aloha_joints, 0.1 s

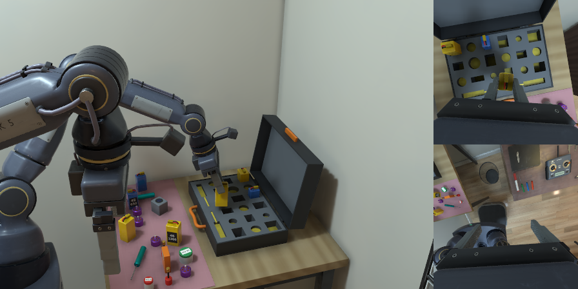R joints -81 16 -85 66 -5 111 -5, 366 -253 1255, 0 0 -100, 0 -100 0, 110. L joints 25 34 18 82 -32 46 -3, 590 348 926, 33 -4 -94, -10 -99 0, 29. Torso joints 478. Base. Camera 444 -771 1669, 10 87 -47, 99 -12 0
[0.441, 0.588, 0.316, 1.432, -0.552, 0.801, -0.051, 0.27, -1.416, 0.275, -1.482, 1.152, -0.080, 1.940, -0.090, 1.00, 0.478, 0.000, 0.000, 0.000]

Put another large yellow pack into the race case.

[0.335, 0.734, 0.252, 1.189, -0.581, 0.879, 0.100, 0.19, -1.417, 0.274, -1.483, 1.154, -0.081, 1.940, -0.089, 1.00, 0.478, 0.000, 0.000, 0.000]
